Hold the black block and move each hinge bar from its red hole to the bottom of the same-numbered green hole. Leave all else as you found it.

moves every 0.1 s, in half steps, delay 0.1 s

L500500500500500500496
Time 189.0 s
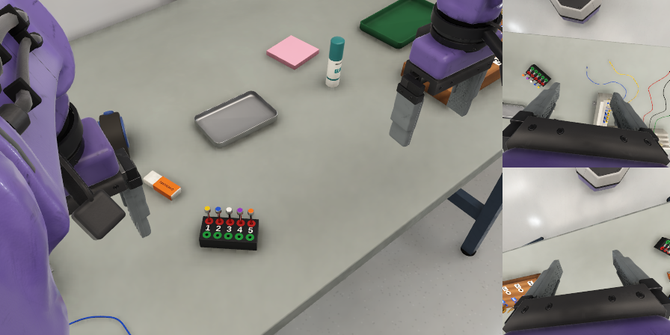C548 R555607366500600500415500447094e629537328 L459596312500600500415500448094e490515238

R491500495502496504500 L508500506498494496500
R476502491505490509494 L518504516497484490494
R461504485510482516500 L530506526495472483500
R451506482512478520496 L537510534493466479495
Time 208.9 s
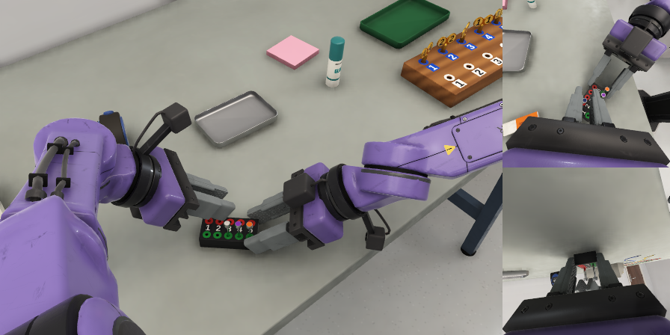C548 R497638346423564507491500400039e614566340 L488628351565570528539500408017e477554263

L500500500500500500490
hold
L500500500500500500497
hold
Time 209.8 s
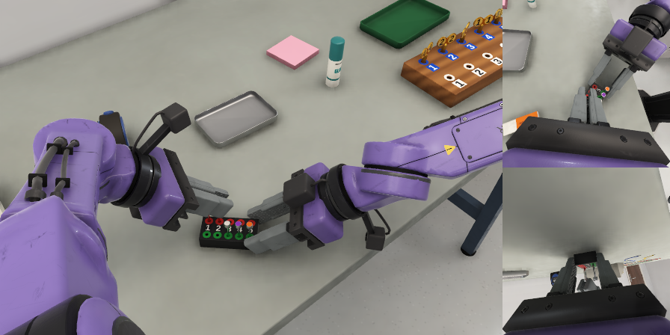C548 R497638346423564507491500400039e614566340 L487626351565570528539500408007e477553263

L501468496
L500482477
L497494459
L497504462
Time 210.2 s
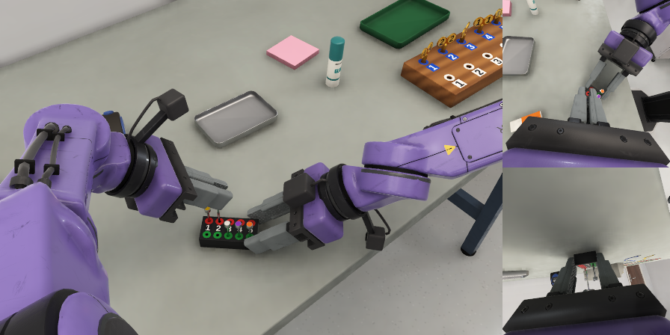C548 R497638346423564507491500400039e614566340 L487622349565571528539500408007e477550262

L496508479
hold
hold
hold
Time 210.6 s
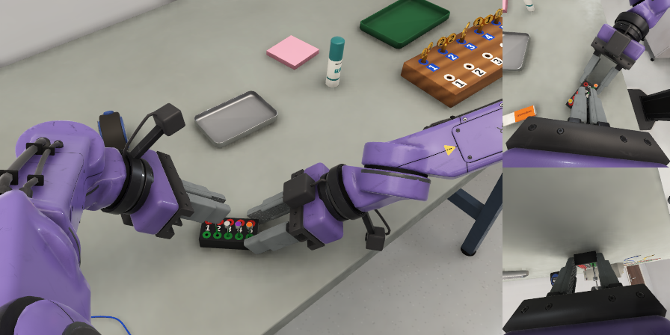C548 R497638346423564507491500400039e614566340 L487623345565570528539500408007e476546259

hold
L501502498
L501506498
L501510498
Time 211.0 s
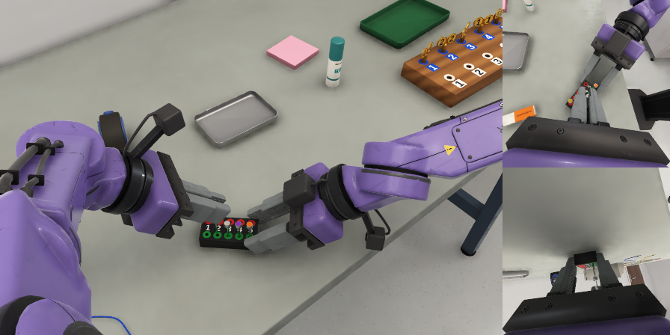C548 R497638346423564507491500400039e614566340 L487623345565570528539500408007e476546259

L498512499
L500514500
L500514500
L500514500
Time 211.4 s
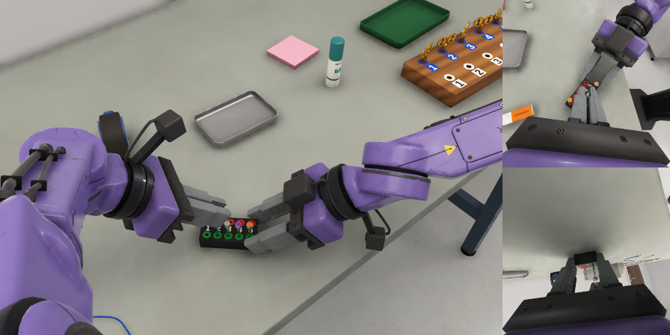C548 R497638346423564507491500400039e614566340 L487626345565570528539500408007e476547259

L500514500
L500514500
L500510500
hold
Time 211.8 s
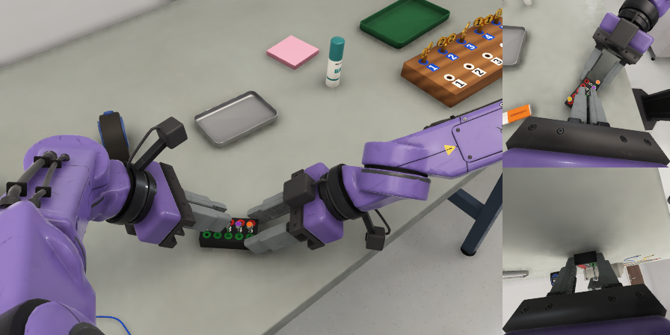C548 R497638346423564507491500400039e614566340 L487628345565570528539500408007e475549260

L500502500499500502500
hold
hold
L500502500500500500509
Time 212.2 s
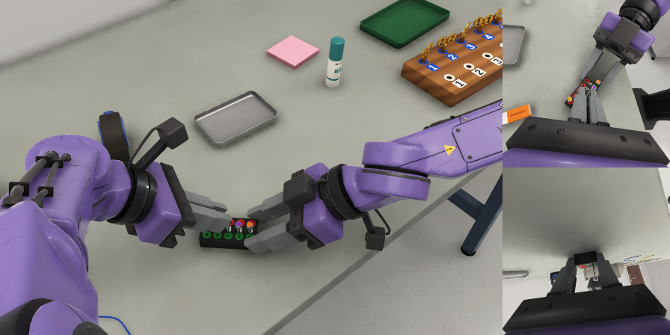C548 R497638346423564507491500400039e614566340 L487628345565571528539500408008e475549260

hold
L500500500
L500488500
L499476502
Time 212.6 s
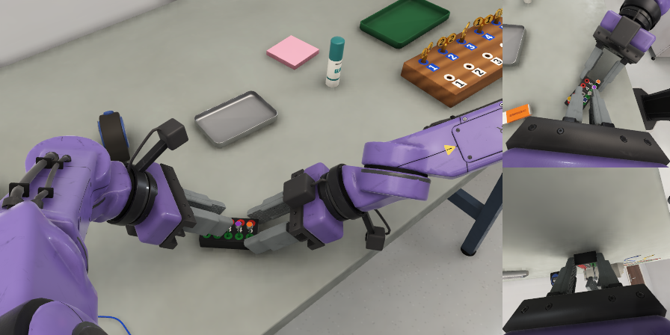C548 R497638346423564507491500400039e614566340 L487629345565571528539500408017e475549260

L492474517
L482486536
L479504540
L486518527
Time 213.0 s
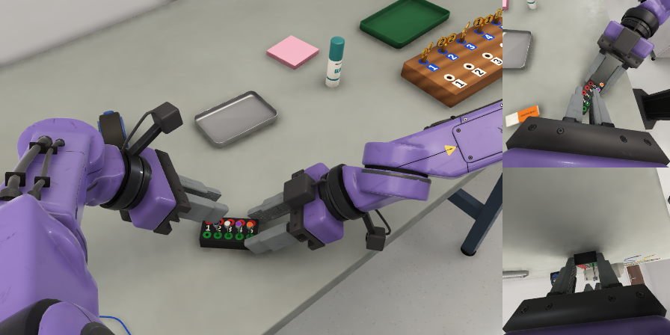C548 R497638346423564507491500400039e614566340 L485625348565571528539500408017e476550261

L494520511
L500514503
hold
L500502500
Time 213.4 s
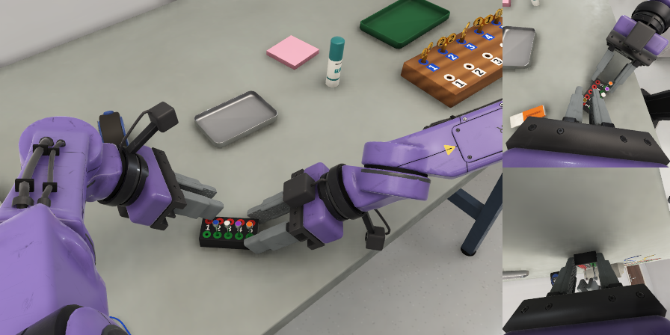C548 R497638346423564507491500400039e614566340 L484628351565571528539500408017e476557263

hold
L498500499500500500490
hold
hold
hold
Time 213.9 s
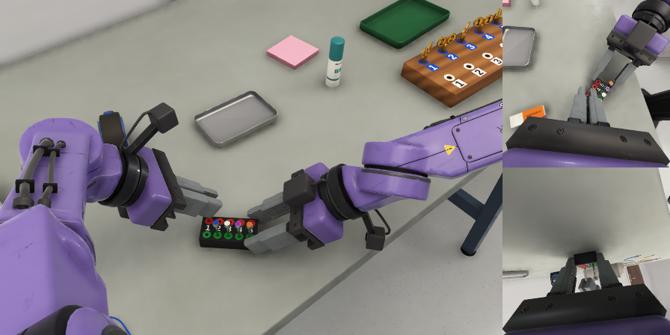C548 R497638346423564507491500400039e614566340 L484628351565571528539500408008e476557263

L500500500500500500497
hold
hold
L501484498
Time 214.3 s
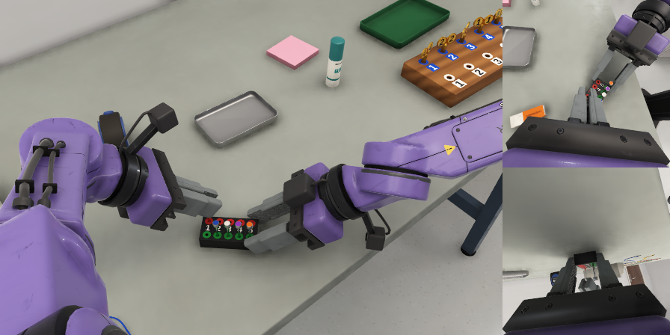C548 R497638346423564507491500400039e614566340 L484628351565571528539500408007e476557263

L500470500
L500462500
L500470497
L499482479
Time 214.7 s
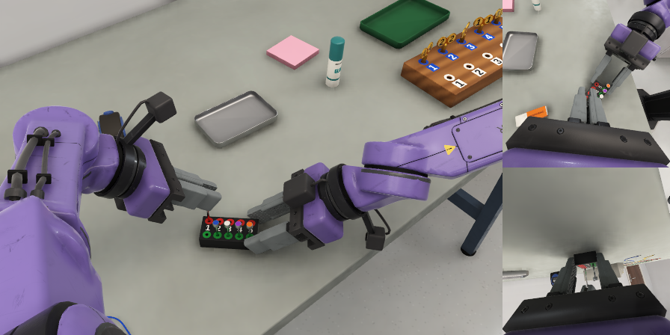C548 R497638346423564507491500400039e614566340 L484623351565571528539500408008e476554263

L497494459e497452478
L497502462
L499508479
L501508496
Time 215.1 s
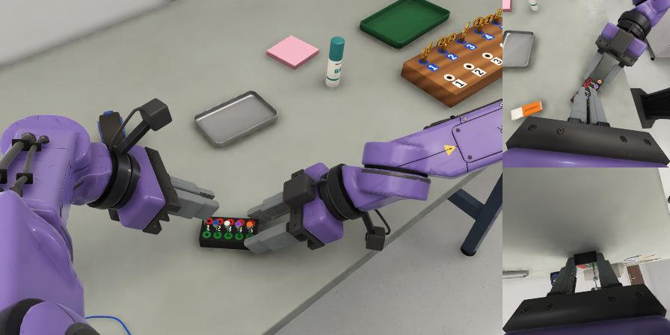C548 R497638346423564507491500400039e614566340 L483622345565571528539500408008e475548260

L500506500
hold
hold
hold
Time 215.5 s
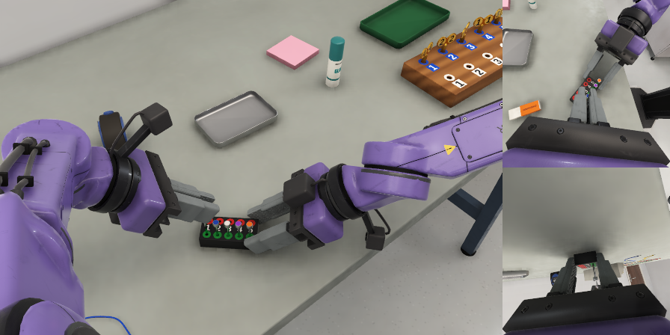C548 R497638346423564507491500400039e614566340 L483623345565571528539500408008e475548260

L500502500
L498506499
L498510499
L498512499
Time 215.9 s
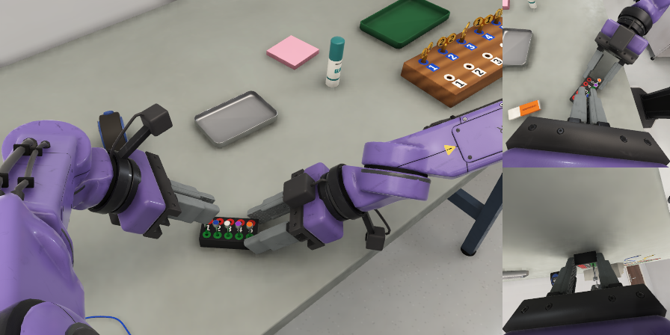C548 R497638346423564507491500400039e614566340 L483624345565571528539500408008e475548260

L500514500
L500514500
L500514500
L500514500
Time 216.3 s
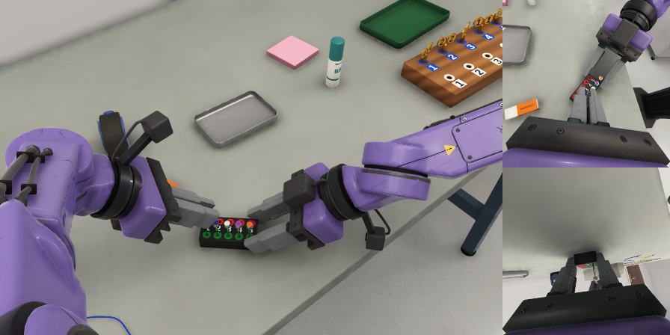C548 R497638346423564507491500400039e614566340 L483627345565571528539500408008e475550260

L502512501
L502508501
hold
hold
L500502500500498500509
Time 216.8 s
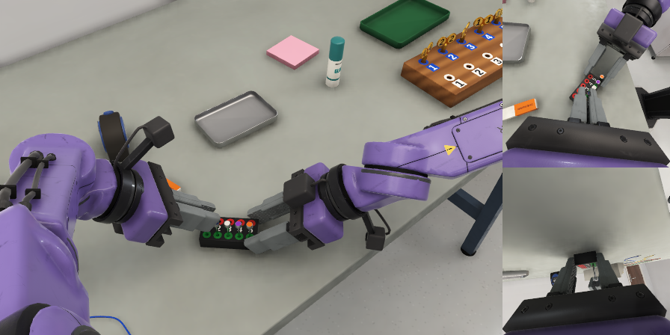C548 R497638346423564507491500400039e614566340 L483628345565571528539500408008e475551261

hold
hold
hold
R500500500500500500523 L501496498
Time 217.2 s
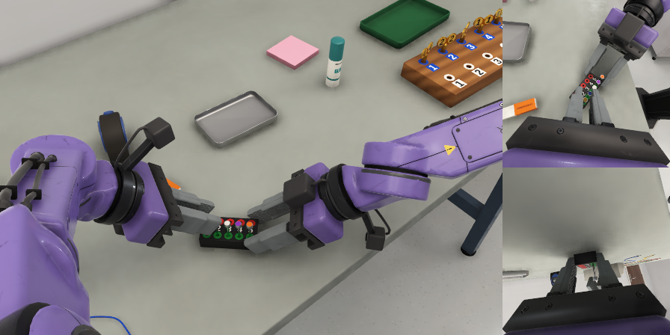C548 R497638346423564507491500400039e614566340 L483628345565571528540500408017e475550261

L501482498
L497464498500500500508
L487438494
R501498498 L471418488500502500510
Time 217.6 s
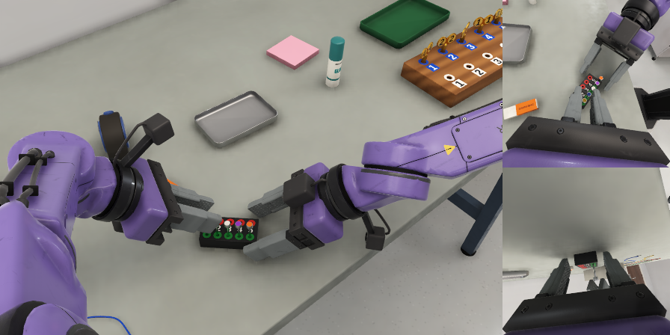C548 R497638346423564507491500400062e614566340 L483626345565571528540500408025e475549260

R504496498 L455406480
R510488497 L443404475500500500505
R531464496e526458493 L435412472500500500500
R549434496e547432486 L437426473
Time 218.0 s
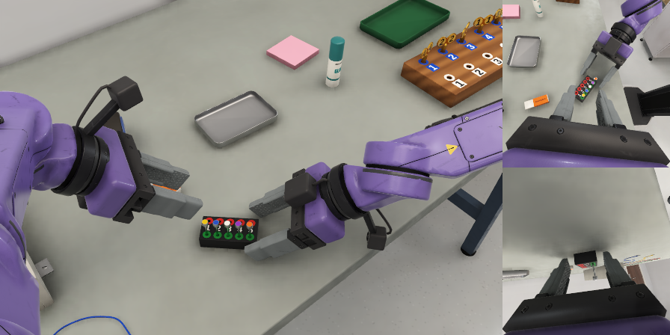C548 R498637345423564507491500400062e616564340 L475608342565571528540500408040e472541253

R559408496e561416477 L446446475
R555398495e564426474 L459462481
R542404495e558446475 L477480490
R529420495 L490492497
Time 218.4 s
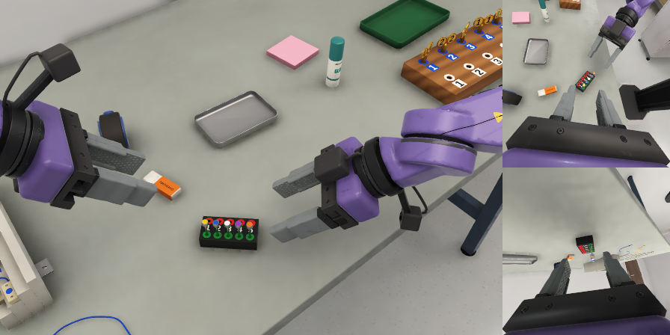C548 R507624345423564507491500400062e625553337 L466599338565571528540500408040e469540251

R517452495
L500502500
hold
hold
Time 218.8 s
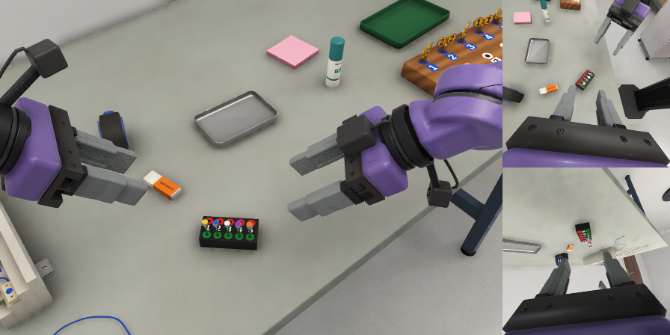C548 R511613344423564507491500400062e631549334 L465598337565571528540500408040e469541250

hold
hold
hold
hold
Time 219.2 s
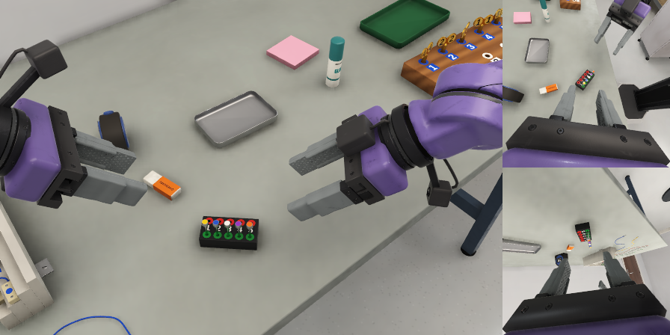C548 R510613344423564507491500400062e631549334 L465598337565571528540500408040e469540250

hold
hold
hold
hold
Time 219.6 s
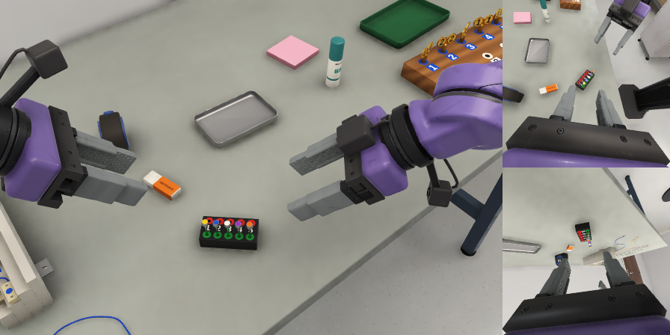C548 R510613344423564507491500400062e631549334 L465598337565571528540500408040e469540250

done
